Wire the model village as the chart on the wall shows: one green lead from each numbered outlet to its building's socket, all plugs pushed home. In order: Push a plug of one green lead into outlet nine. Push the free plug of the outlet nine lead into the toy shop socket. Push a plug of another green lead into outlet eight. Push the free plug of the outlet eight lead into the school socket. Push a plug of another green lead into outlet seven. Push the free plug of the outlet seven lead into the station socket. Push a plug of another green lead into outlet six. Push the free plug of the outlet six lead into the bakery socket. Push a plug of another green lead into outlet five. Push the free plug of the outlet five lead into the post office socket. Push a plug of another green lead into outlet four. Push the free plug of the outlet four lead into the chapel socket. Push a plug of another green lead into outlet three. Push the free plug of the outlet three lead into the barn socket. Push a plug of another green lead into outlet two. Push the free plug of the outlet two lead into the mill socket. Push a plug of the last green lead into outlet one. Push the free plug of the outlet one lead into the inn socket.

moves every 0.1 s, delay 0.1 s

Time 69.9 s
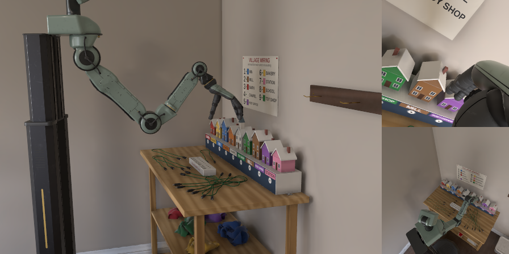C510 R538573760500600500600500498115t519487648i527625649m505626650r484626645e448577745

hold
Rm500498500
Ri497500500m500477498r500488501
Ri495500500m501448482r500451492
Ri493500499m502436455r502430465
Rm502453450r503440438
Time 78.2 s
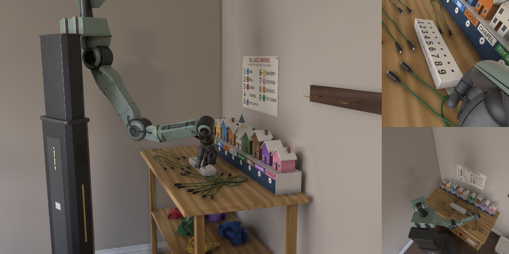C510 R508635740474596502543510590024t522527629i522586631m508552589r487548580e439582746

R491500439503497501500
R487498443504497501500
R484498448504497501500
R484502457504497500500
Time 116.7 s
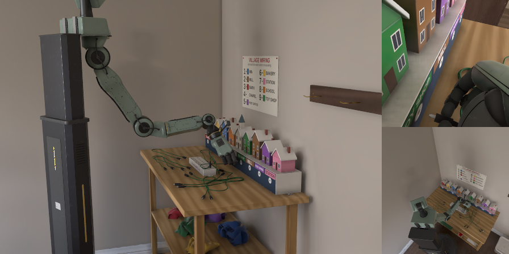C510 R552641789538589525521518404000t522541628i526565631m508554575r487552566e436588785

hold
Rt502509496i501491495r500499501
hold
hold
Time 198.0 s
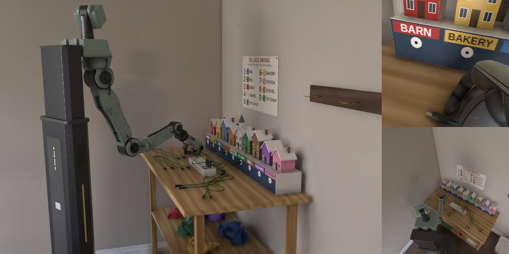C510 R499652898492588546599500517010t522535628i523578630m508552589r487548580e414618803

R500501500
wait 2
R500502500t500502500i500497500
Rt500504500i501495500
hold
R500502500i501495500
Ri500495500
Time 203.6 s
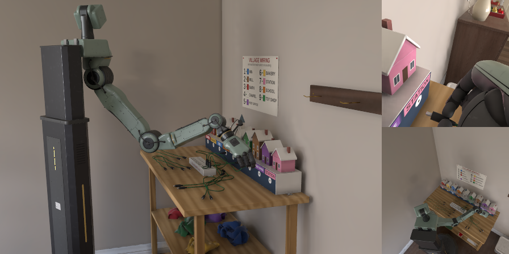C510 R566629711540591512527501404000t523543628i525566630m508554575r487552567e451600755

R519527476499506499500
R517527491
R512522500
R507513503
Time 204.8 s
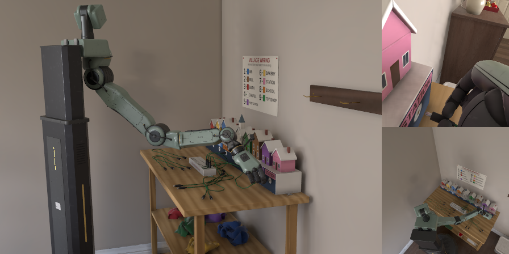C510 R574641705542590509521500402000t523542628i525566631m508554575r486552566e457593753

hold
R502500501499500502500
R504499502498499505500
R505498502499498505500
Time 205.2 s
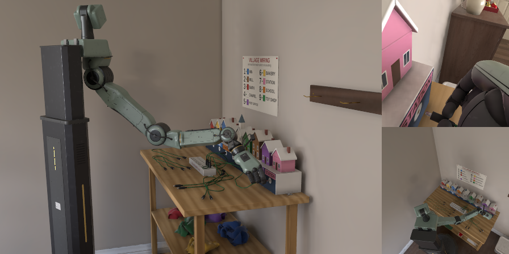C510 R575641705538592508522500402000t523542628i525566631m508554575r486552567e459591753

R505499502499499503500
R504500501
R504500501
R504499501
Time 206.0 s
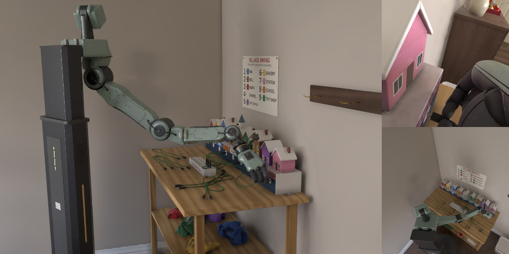C510 R577641706536593508523499403000t523542628i525566631m508554575r486552567e463586753

Rt502516492i503485491
Rt503518490i504483489
hold
hold
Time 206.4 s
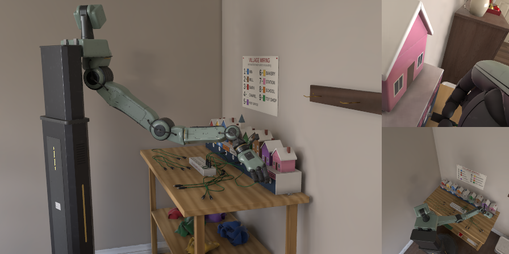C510 R577641706536593508523499403000t522542628i525566631m508554575r486552567e463586753

R504499502
R506499503
R508498503
R509497504
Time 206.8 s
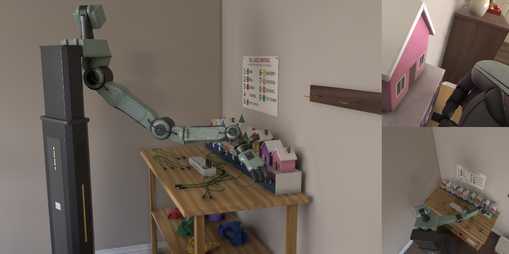C510 R578641706536593508523499403000t522543628i525566631m508554575r486552567e464585753

R511497505500499500500
R512498506
R510498506
hold
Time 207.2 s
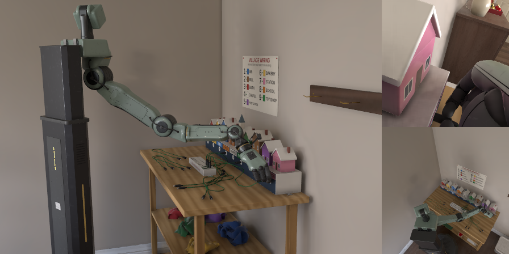C510 R580641706535593508523500403000t520543628i525566631m508554575r486552567e466582753

hold
R504498503t503513494i503487492
R501498502t501504498i501496498
R500498502t500499500i500501500
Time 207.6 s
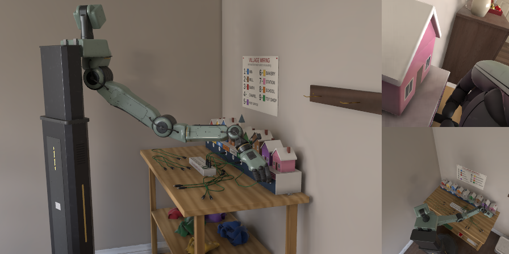C510 R580641707536593508523499403000t520543628i525567631m508554575r486552567e465583753

R500498501
Rt500498500
Rt500498500i500500499
R499498501t500496500i500503499
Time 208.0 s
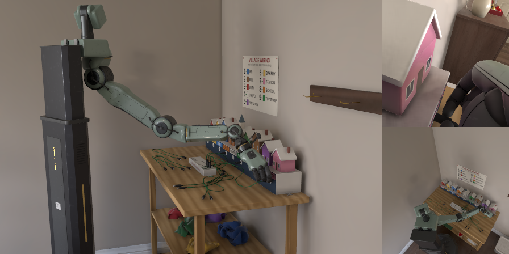C510 R580641707535593508524499403001t520541628i524568632m508554575r486552567e465584753

R497493500t501493501i499509499m500499505r500498504
R492484499t501490502i498514499m500498508r501497507
R486477497500501500500t502490501i498512499m500499510r501497509
R476477495500504501500m500500507r501498508
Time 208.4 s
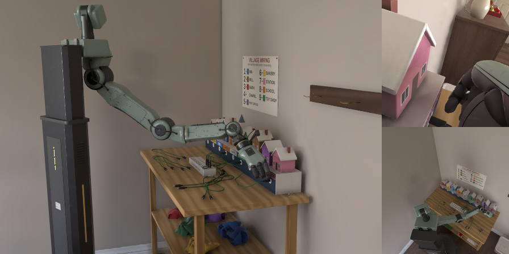C510 R577634706536593508523499403016t521531629i523581630m508552583r486549573e462588753

R468479493500508501500i500502500m500501506r500499506
R460486493501513501500t501500500
R451496492501520502500t500501500
R445504492501526502500t500501500
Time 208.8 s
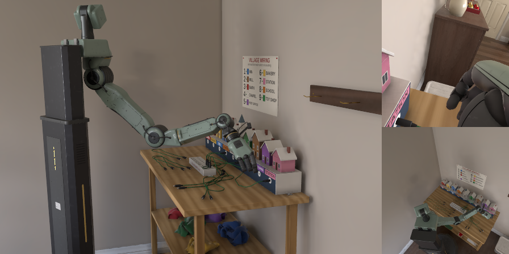C510 R559628703536593501503500400020t522529629i523583630m508553589r486548579e453598755

R443507492500529502500
R443509492500530503500
R444510493501530503500
R445511492501529503500
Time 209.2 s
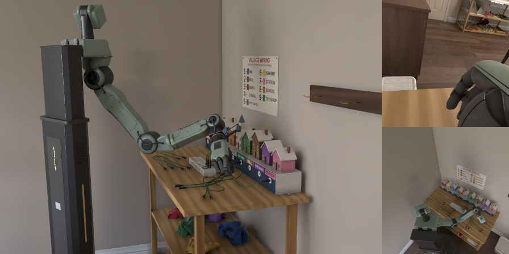C510 R534631700532594487460501408020t522530629i523583630m508553589r486548579e445605758

R444512491500527504500
R450515492500522503500
R462521494500516502500
R477521497501510502500
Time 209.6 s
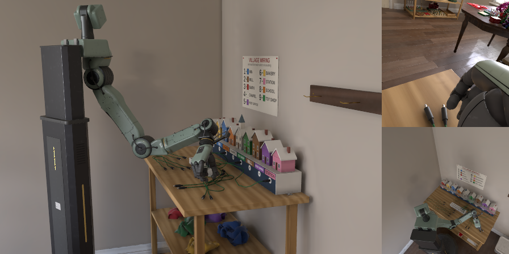C510 R513638697524595479433501426020t522530629i523583630m508553589r486548579e438610758

R490515499
R498509499
hold
R500500500
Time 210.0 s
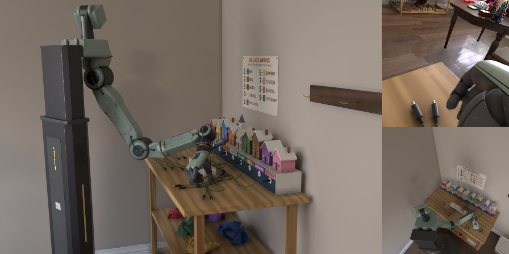C510 R510643696522595478430500429020t522530629i523583630m508553589r486548579e437611758

hold
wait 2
R503502495
R507505488
R512509480
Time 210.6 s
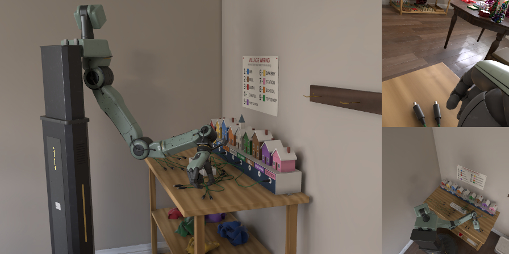C510 R512644694522595478430500429020t522530629i523583630m508553589r486548579e438610757

R515512477
R511516482
R506517490499499500500
R502513497
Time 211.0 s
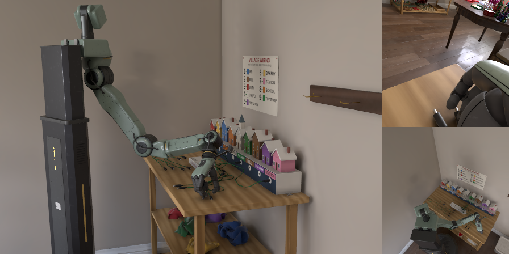C510 R516651686521595479430499428020t522530629i523583630m508553589r486548579e442606753

R500507500
hold
R500501500
hold
hold
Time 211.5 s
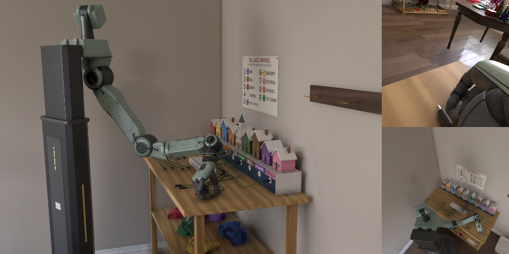C510 R516652686522595478431499428020t522530629i523583630m508553589r486548579e442607753

R500501500t500503500i500497500
Rt500504500i500495500
Rt500504500
R500501500t500503500i501495500
Ri501495500
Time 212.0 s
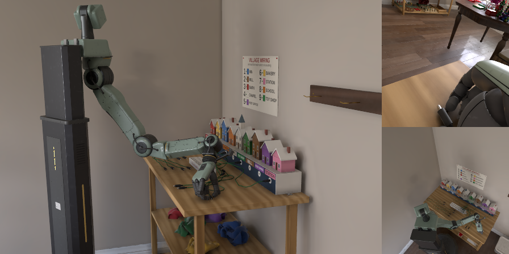C510 R517652686522595478431500428013t523533628i523578630m508553589r486548579e442607753

Rt500502500i501495500
Rt499503500i500495500
Rt499503500i500495500
Rt499503500i500495500
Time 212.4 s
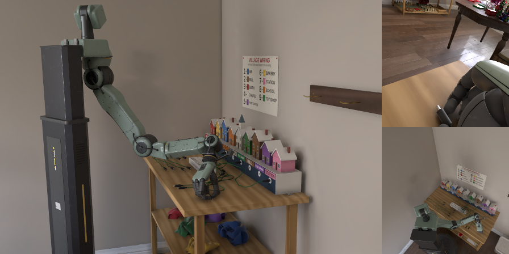C510 R517653686522595478431500428007t522536628i524572630m508553589r486548579e442607753

Rt500503500i501495500
Rt500502499i500498499
Rt501509496i502492495m500500497r500501498
R500501500t502515493i503486491m500500496r500500496
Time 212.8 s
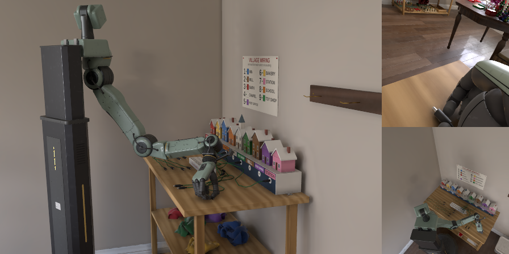C510 R516653686522595478431499428002t522539627i525568629m508553589r486548579e442607753

Rt502514493
Rt501511497i501490496m500500496r500500497
Rt501506498i500494498m500500496r500500497
Rt501506498m500500496r500500497
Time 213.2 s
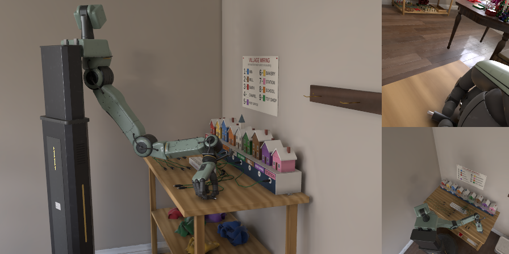C510 R517653686522595478431499428000t522542627i525566629m508553583r486549574e442607753

Rt501507497i501492496m500500496r500501497
Ri501493496m500500496r500501497
Ri501492496r500501497
R500500500t502510495i502489494m500500497r500501497
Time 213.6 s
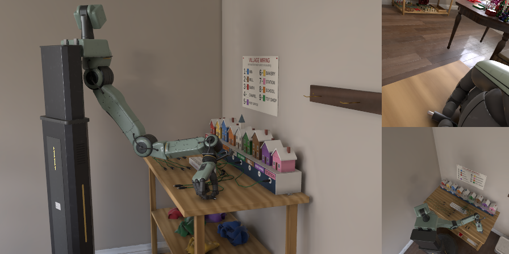C510 R517653686522595478431499428000t522542627i525566630m508553578r486549570e442607753

R500497500500500498500t502512494i503488493m500501497
R499492501499500496500r500501498
R498480502497500492500t501507497i500492496m500501498r500501498
R497470504495499488500t502506497i494494496r500502498
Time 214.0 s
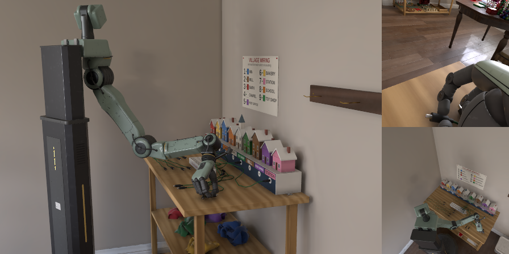C510 R516648686528593476431503428000t521542628i532564629m508554575r486551568e439609755

R496462508494498485500t503507497r500501499
R495459513493496485500t503509495i499492495m500500501
R494457515492495485500t502511495i501490494r500500501
R494451516492494484500t502513494i502489493
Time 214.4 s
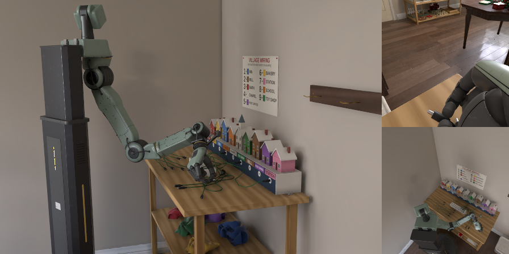C510 R515630691550581469436510424000t523542627i525566630m508554575r486552567e429616760

R494444518491494483500t503515493i503487492
R494438520490493482500t503517491i503485490
R494433520489493482500
R494430519488493482500t503519491i504483490
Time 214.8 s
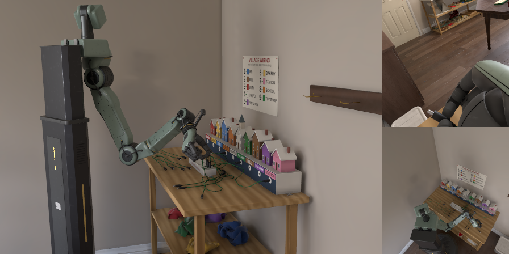C510 R514602700572560465448513416000t523542627i526566630m508554576r486552567e421620765

R495429517488494482500i503482489
R496428514489495483500
R497427511489496483500
R499426508488496483500
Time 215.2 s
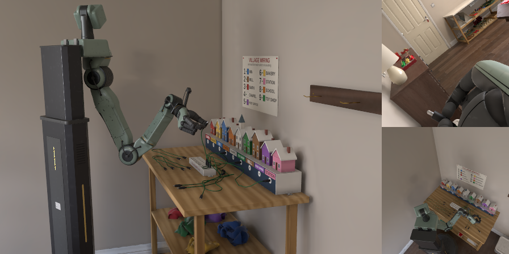C510 R512569706587534463458510410000t523543628i525566631m508554576r486552567e423619767

R499425506488497484500
R499427504489499485500
R500430502490500486500
R501436501491500487500
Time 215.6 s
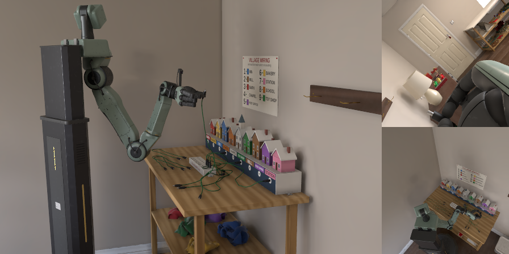C510 R512536708592508462461503408000t523544628i525566631m508554576r486552567e435613765

R501441500492501488500
R500448500493501490500
R500453501494501491500t503515493i504483489
R500458500494501492500t503513494i503485490
